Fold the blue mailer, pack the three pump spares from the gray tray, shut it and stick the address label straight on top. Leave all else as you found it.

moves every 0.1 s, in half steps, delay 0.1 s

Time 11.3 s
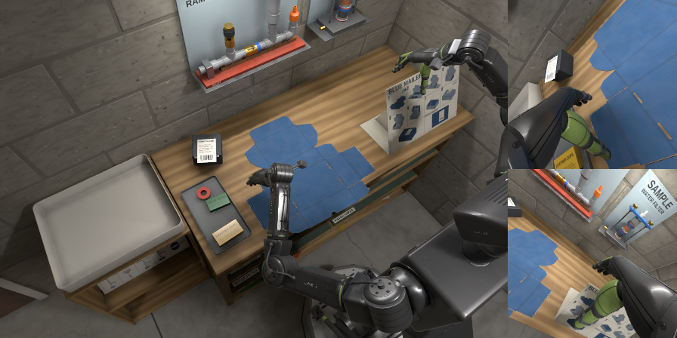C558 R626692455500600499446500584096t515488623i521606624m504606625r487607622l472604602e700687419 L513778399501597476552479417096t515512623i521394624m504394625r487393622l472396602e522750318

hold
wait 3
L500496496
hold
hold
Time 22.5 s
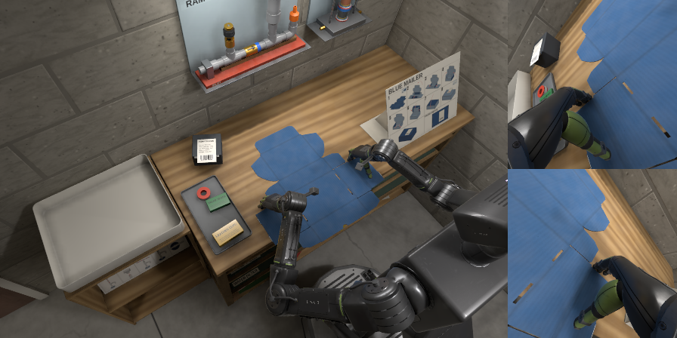C558 R611793434522597490448520583096t515488623i521606624m504605625r487607622l472604602e677770389 L524793381500597477552480417096t515512623i521394624m504393625r487393622l472396602e525760299

R504500493 Li500501500
Rm500500501
Ri500499500
hold
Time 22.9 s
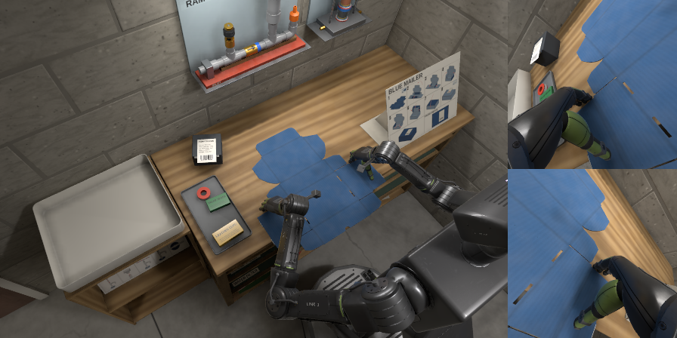C558 R612793433522597490448520583096t515488623i521606624m504606625r487607622l472604602e678770388 L525793380500597477552480417096t515512623i521395624m504393625r487393622l472396602e525761297

L501500498m501503500
R502492501 L500490500
R498482499t500501500i500499500m499498500r500498500l500499501 L498476503500498496500
R485472490501500503500i500499501 L494466510502492489500m500499500
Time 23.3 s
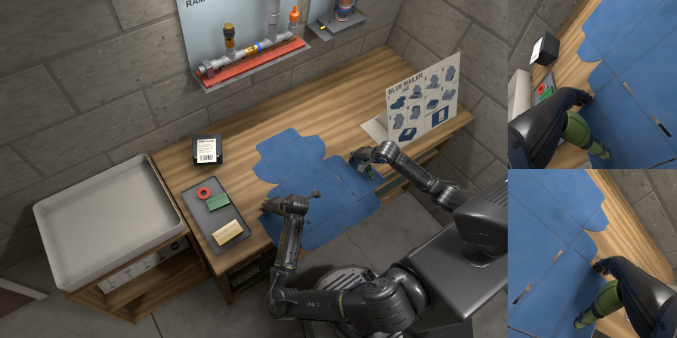C558 R612793433522597489448521583096t515488623i521605624m504606626r487607622l472604602e678770388 L525793379501597476552480417096t515512623i521395624m504395625r487393622l472396602e524760298

R468470475503500507500t500505501i500496501m500496499r500495500l500497502 L489464514503488483500
R447480452505500510500t500506502i500495502m500501500 L488472516507484478500
R430492435505500510500t500507501i500493501m500495500r500495500 L487482518509478475500
R422500425507500511500t500503500i500498500m500499500r500496500l500496502 L487490518508476472500
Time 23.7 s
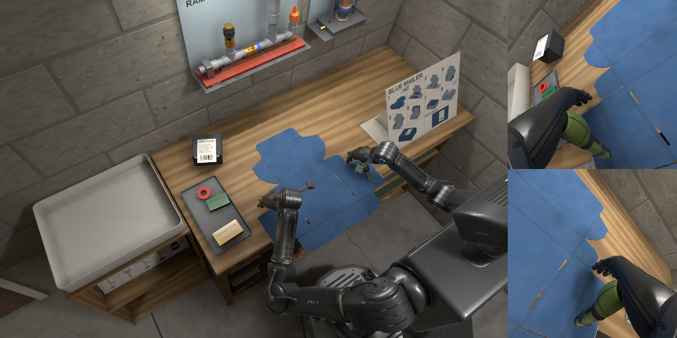C558 R605788428518598491448517584095t515492624i521602625m504603625r488602622l472602604e673771388 L524786383514597480556476421096t515512623i521395624m505394625r487393622l472396602e524759301

R422500425506500513500t500509501i500496501m500497500r500495500l500496502e459512474 L488490519508478472500
R422500425506500513500t500503500i500498500m500496500r500496500e466502490 L491488518508478472500
R424500426508500514500t500504500i500495500m500489500r500495500l501494503e466494505 L491490518508476472500
R427504428506500513500i500493499r500495500l500498501e461498494 L491490518508476472500
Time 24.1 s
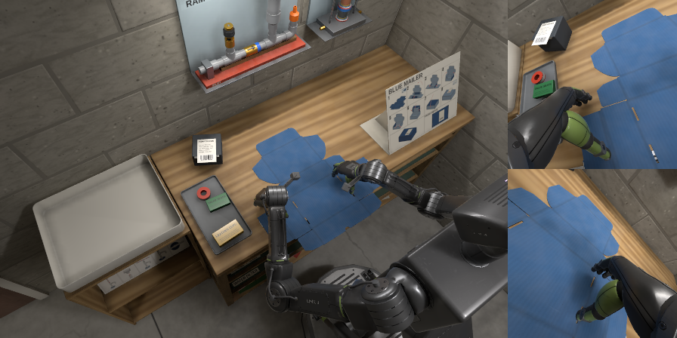C558 R587788412509600496447508584084t515500625i521597626m504600625r488597622l472598606e664773383 L522784387537592490563467430096t515512623i521395624m505394625r487393622l472396602e525760304

R433506434507500511500t500502499i500498499m500495500r500495500l500498501e457504478 L489490517508478472500
R449512449505500508500t500503500i500497500m500497500r500496500l500497501 L489490517508478472500
R471518467501500506500i501500500m500499500r500497500 L492492516508478472500
R488526485t500510501i500494501m500496500 L494490517508476472500
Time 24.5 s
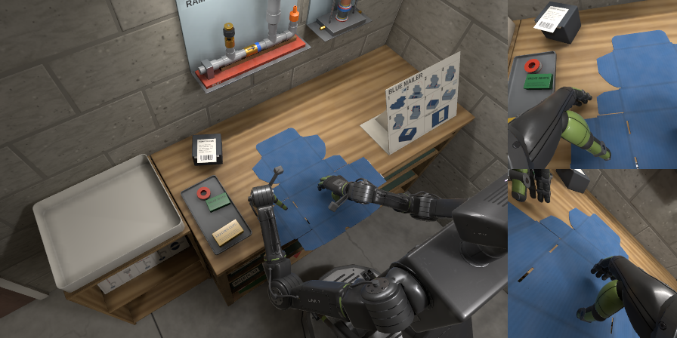C558 R573790398501600501447500585074t515502624i521592625m504591625r488591622l472594607e656774379 L520782392557582503566456439096t515512623i521395624m505394625r487393622l472396602e527761306

R499528497t500502500i500498500m500499500 L494492517508478472500
R504528500t500509500i500496500m500497500 L494492517508478472500
R503526499t500497499i500501499m500501500 L492492516507478471500
R504530498l500499501 L492492516506476471500
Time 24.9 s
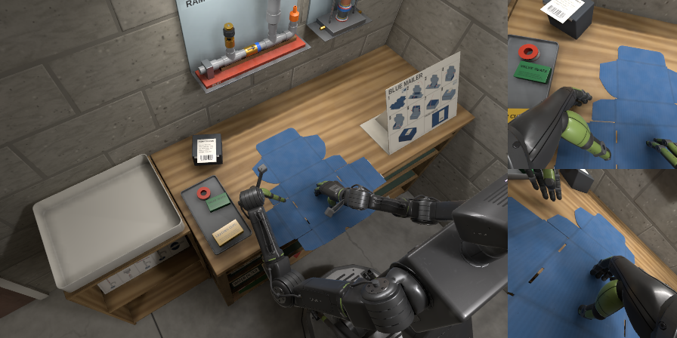C558 R571795396499600500447499585066t515507625i521588626m504588625r488589622l472591608e656775377 L518780396572567519565445447096t515512623i521395624m505394625r487393622l472396602e529762308

R506534499t500498500 L491494518508476472500
R506534499501498498500l500499500 L493494519507478474500
Rt501498501m501503501 L494496517506480475500
Ri500502500 L496496514505486482500
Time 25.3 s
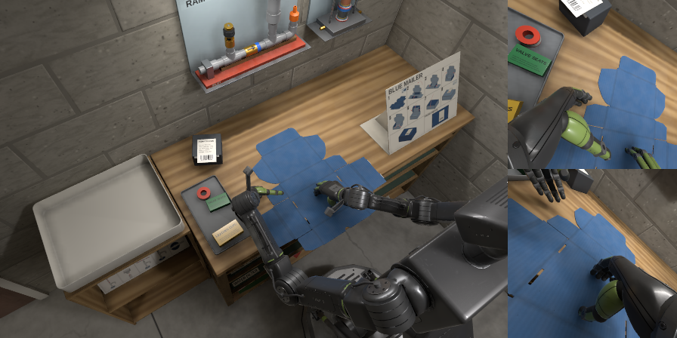C558 R570795397498600500446499584068t514505624i521588625m503587625r488589622l473588609e656775377 L517778401580547537560433456096t515512623i521395624m505394625r487393622l472396602e533763311

Rt502499501m502504501 L497498508503490488500
hold
hold
Rt503500501 L501498503
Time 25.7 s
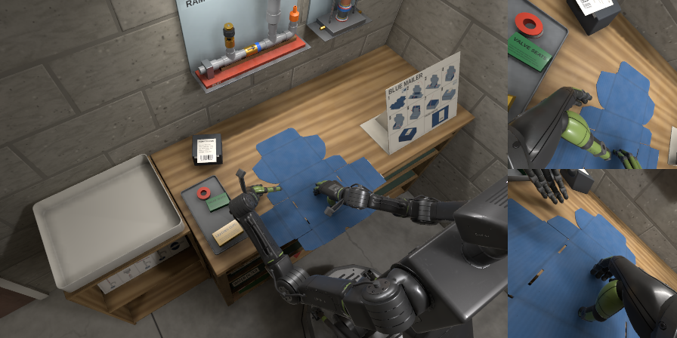C558 R570795397499600500446499584069t514504624i521589625m504588625r488589622l473587610e656775377 L516777402581540543557429458096t515512623i521395624m505394625r487393622l472396602e533764311

Rm500503502
Ri500500501
hold
Ri500498500m500501501 L501500503
Rt502506500i500495500m500498500
Rt502515500i500491500m500496500 L501500503
Rt502522499i500489500m500494500
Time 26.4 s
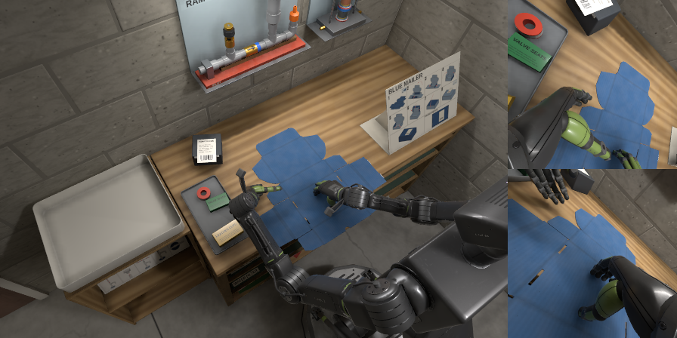C558 R570795397499600500446499584069t514504625i521588626m504589625r488589622l473587610e656775377 L516777403581540543557430458096t515512623i521395624m505394625r487393622l472396602e533764311

Rt502518500i500493500
Rt502513500i500496500m500497500
Rt502507500i500501500 L501500503
R509532501504502500500t502505500m500501500
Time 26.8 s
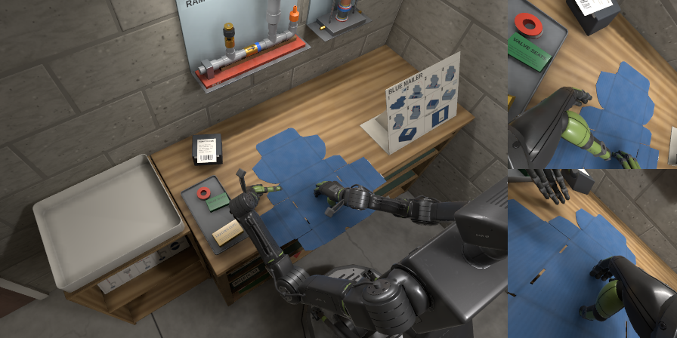C558 R570795396498600500446499584064t513507624i521584626m504586625r488589622l473587610e656775377 L516777402581540543557430458096t515512623i521395624m505394625r487393622l472396602e533764311

R510532499510502504500t502503500i500502500
R510530499516500505500t503502501
R510528499519500507500i500503500m500502500
R510526499521500508500t502501501
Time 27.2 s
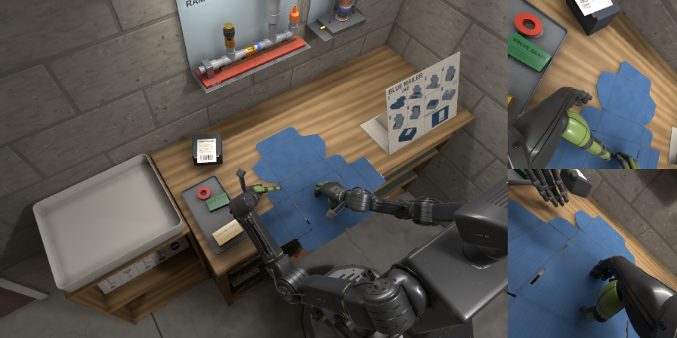C558 R570795396495600505446494584064t513506624i521584626m504586625r488589622l473587610e658775376 L516777403581540543557430458096t515512623i521395624m505394625r487393622l472396602e533764311

R510526499521500508500
R509526501521502511500t502500500i500504500
R509526501521502511500
R508528503521500508500
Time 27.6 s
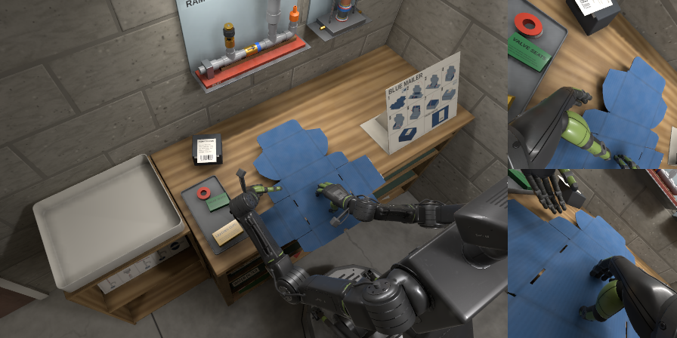C558 R571794395486597519448476582065t513506624i521584625m504588625r488589622l473587610e664777374 L516777403581540543557430458096t515512623i521395624m505394625r487393622l472396602e533764311

R507528504517500506500
R506528506511502505500t502500501e519502500
R503528507508502503500
hold
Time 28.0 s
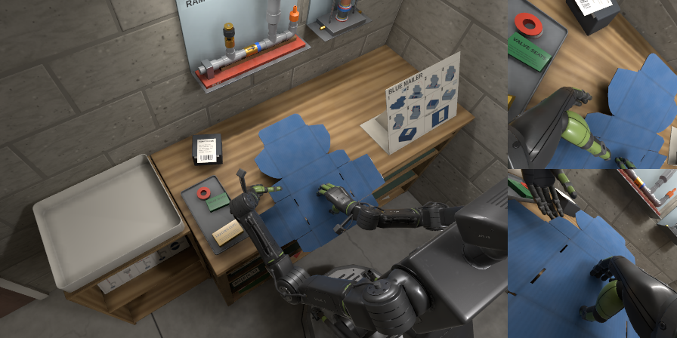C558 R571793395481594527449467580066t513507623i521585625m504589625r488589622l473587610e666778373 L516777402581540543557430458096t515512623i521395624m505394625r487393622l472396602e533764311

hold
L500502504503502495500
L501502506505502489500
L505502508509504482500
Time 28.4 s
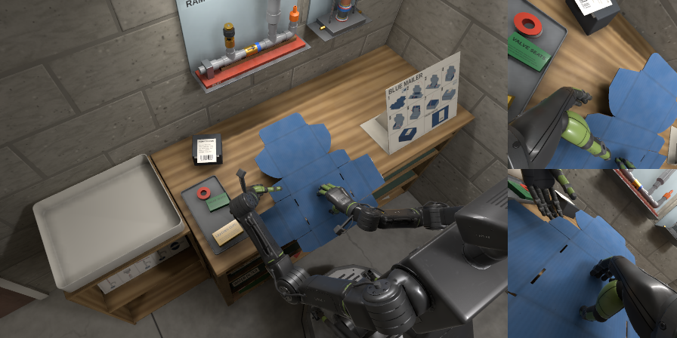C558 R571793394480594528449466579065t513507624i521585625m504589625r488589622l473588610e666778374 L517777402582539543556429457096t515512623i521395624m505394625r487393622l472396602e533764312

L507504507512506474500
L509506508515508469500
L511506509516508467500
L513506513516506467500
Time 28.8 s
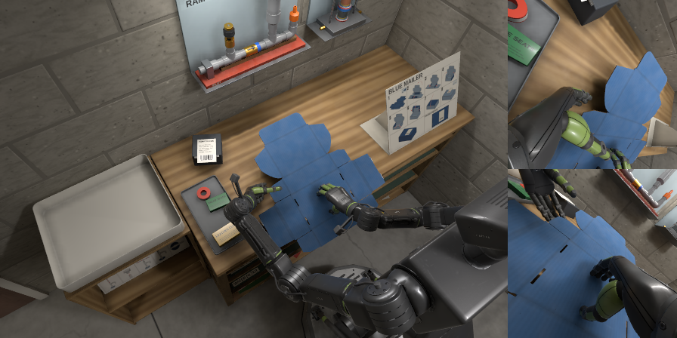C558 R571793394480594528449466579065t513507624i521585625m504589625r488589622l473588610e666778374 L518777403589519541541425448096t515512623i521395624m505394625r487393622l472396602e535764314

L520506517516506467500
L528506523516506467500
L536508530515508469500
L534506529516510475500
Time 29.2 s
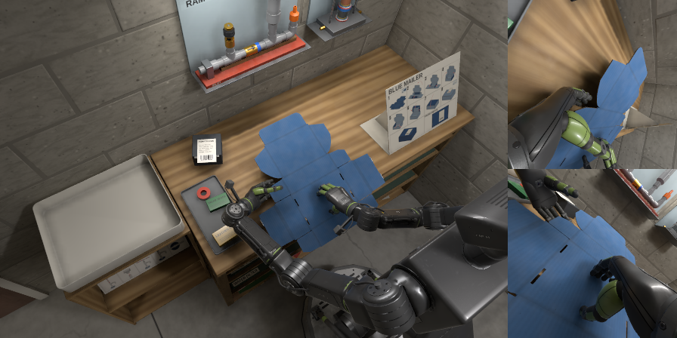C558 R571793394480594528449466579065t513507624i521585625m504589625r488589622l473588610e666778374 L523777406592492537519425437096t515512623i521395624m505394625r487393622l472396602e537764318

L530504524516512479500
R502530511502502497500 L519502512514518492500
R502530511499502494500 L507502504513524506500
R501530513495502492500 L500504496514526516500
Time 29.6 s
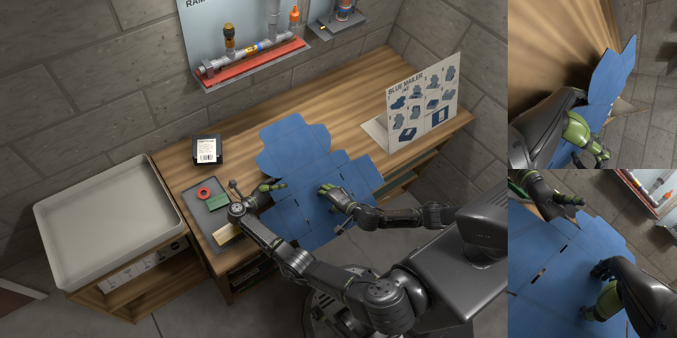C558 R571793394481594528449466579065t513507624i521585625m504589625r488589622l473588610e666778374 L530777410593475526501431428096t515512623i521395624m505394625r487393622l472396602e537759326

R501532513491502492500 L501504491515524521500
R501534513489502491500 L506498487517520525500i500502501
R502534511489502488500 L511492483519516526500
R502534511487502487500 L514490478522512526500e509536468
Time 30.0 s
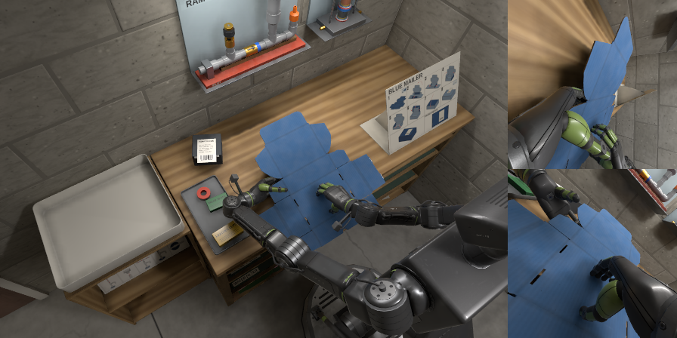C558 R571794395484597521448474581066t512506624i521585625m504588625r488589622l473588610e664777374 L530777407599487507498440420096t515512623i521391623m505394625r487393622l472396602e532751331

R504536509485502486500 L516488479524512525500i500507502e506534461
R504536509485502486500 L517488477524512525500i500508503e507530467
R505536508485502486500 L517492477526512523500i500509503
R506536506485500486500 L516494479527512524500i500509503
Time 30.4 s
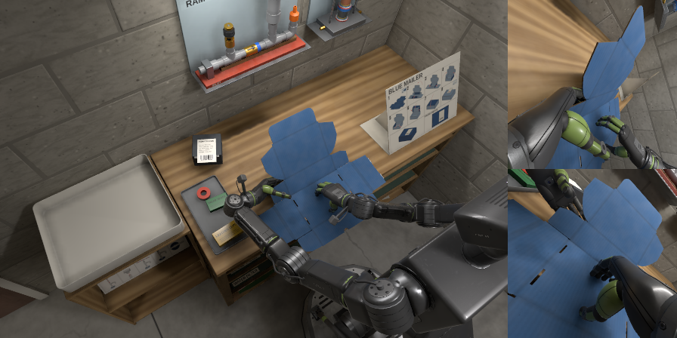C558 R570794396492599510447487584065t512506624i521584625m504587625r488589622l473588610e659776376 L534776401600509497501456410096t515512623i521391623m504393625r487393622l472396602e534759323

R507536504486500489500 L515496481527512524500
R508534503489502491500 L515496481526514523500i501508503
R508534503494502491500 L514498478526514523500i502508503
R509534501495500492500 L514498478526514523500i502509503
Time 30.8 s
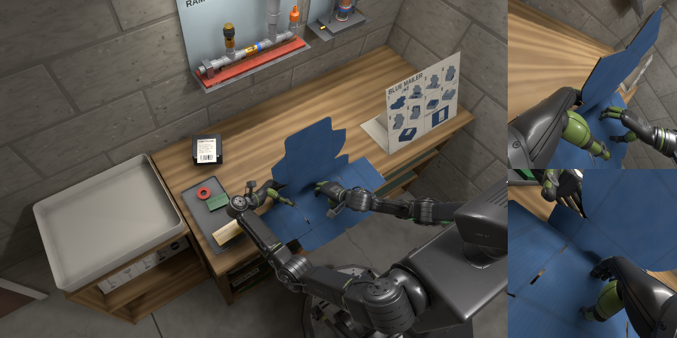C558 R570795396496600502446496584066t513506624i521584625m504588625r488589622l473588610e657775376 L536776397596526492499472404096t515512623i519393624m504394625r487393622l472396602e535762319

L515502481526514523500i503509502
L513502482523516524500
L513504482522516526500
L512506481520516524500i502505501
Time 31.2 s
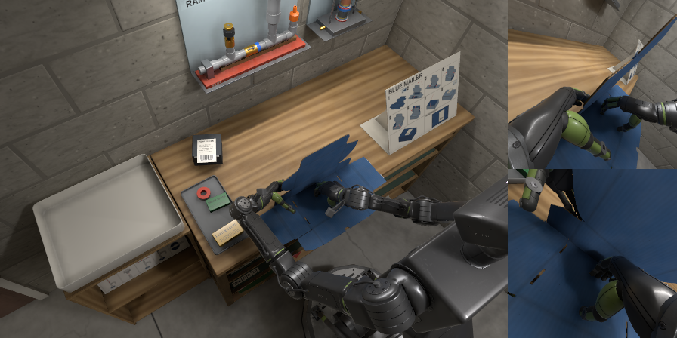C558 R570795396497600500446498584066t513506624i521584625m504588625r488589622l473588610e656775377 L538777393589545488492490401096t515512623i521399625m504394625r487393622l472396602e537765315

L511506483518514523500i501506502
L509504489513512517500i501506502
L507502493508508510500i501507502
Li500507502
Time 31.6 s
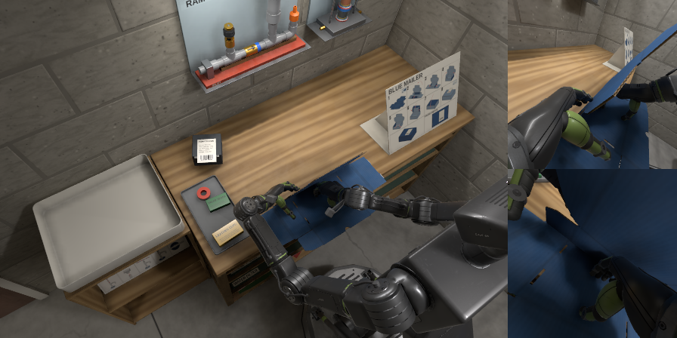C558 R570795396498600500446499584066t513506624i521585625m504588625r488589622l473588610e656775377 L540779389578561487483501401096t515512623i521400626m504394625r487393622l472396602e537766311

Li500506501
Li500505501
hold
Li501504501
L498500503497500498500
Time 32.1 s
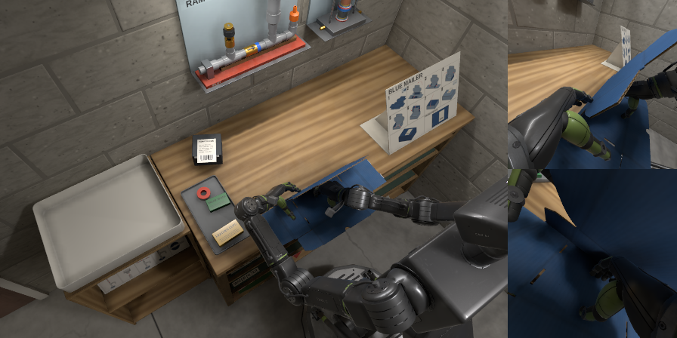C558 R570795396498600500446499584066t513506624i521585625m504588625r488589622l473588610e656775377 L540779388577563487482502402096t515512623i521402626m504394625r487393622l472396602e537767311

L497500505493496493500i501503501
L495498511488492485500i500503500
L492496516484488480500i500502500
L491494518482486477500
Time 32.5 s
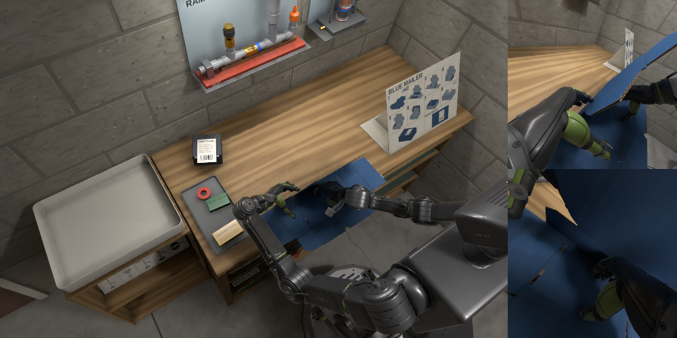C558 R570795396498600500446499584066t513506624i521585625m504588625r488589622l473588610e656775377 L539779390582556487486497401096t515512623i522402626m504394625r487393622l472396602e537766312

L491494518480486476500i499504501
L490494520480486476500
L490496520479486477500
L488498523477486476500i500503501
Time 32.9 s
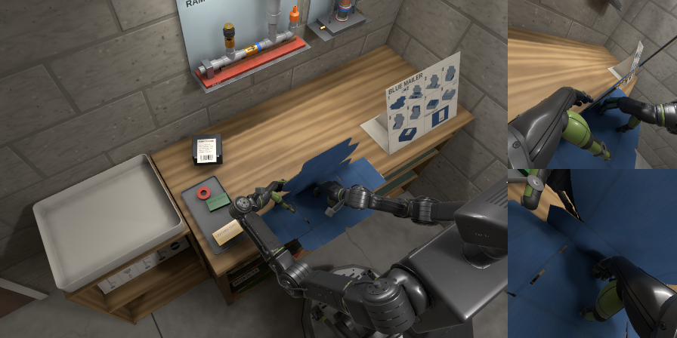C558 R570795396498600500446499584066t513506624i521585625m504588625r488589622l473588610e656775377 L538777394592538489495484401096t515512623i521403626m504394625r487393622l472396602e536764316

L487500525477488476500i500502500
L485500528476488478500i499500500
R509530501 L484502530476488478500i500499499
R509524501 L482502532476488478500i500501500
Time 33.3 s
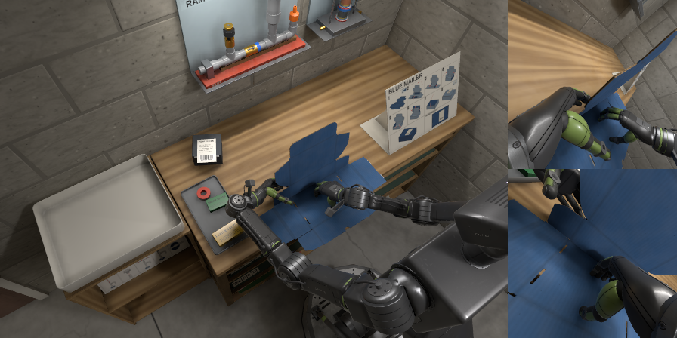C558 R570795396498600500446499584066t513506624i521585625m504588625r488589622l473588610e656775377 L535776400598519493499467405096t515512623i520403626m504394625r487393622l472396602e535760321

R509516501 L482502532476490478500i500501500
R511500502 L484502530477490481500i500502501
R514482504 L488502526478490482500
R528470515t500498500i500502500m500501500r500501500l499504499 L494500517485492486500i501494499
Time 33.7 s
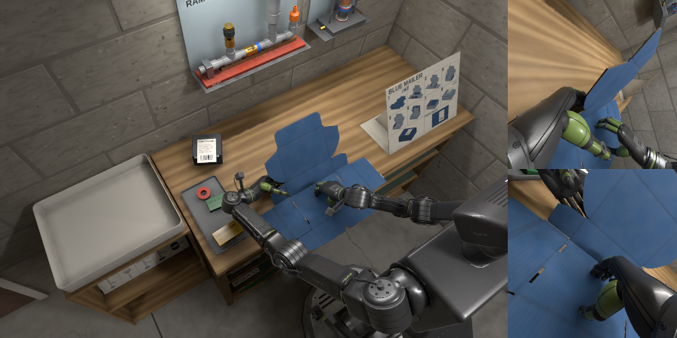C558 R571795396500600500446500584067t515506624i521587626m504588625r488589622l473588610e656775377 L530777406600502499500451413096t515512623i520403626m504394625r487393622l472396602e532752329

R547470527t500496500i500504500m500504500r500503500l499506498e532494525 L499496509491496492500i501492498
R569482541t500493500i500506500m500506500r500506500l500507497e557494529 L501496503i500492498
R582492554l500506498e576494526 L503498499i500496499
R587496557t501492500i500507500m500507500r500507500l500507497e583490522
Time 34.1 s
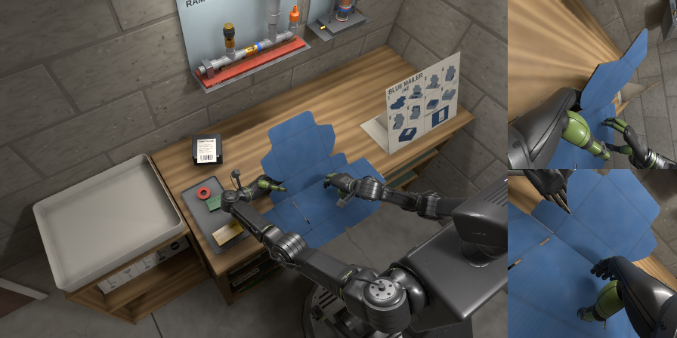C558 R584790405499600501446499584078t514500624i521593626m504593625r488594622l473592608e668774382 L529777409600496501499446416096t515512623i521395625m504394625r487393622l472396602e530746333

R587496557e584486520
R587498557500502500500t500493500i500507500m500507501r500507500l499507497e585482518
R588498556t500495500i500505500m500506501r500505500l499505497
R586498554t500495499i500505499m500506500r500506500l500505497
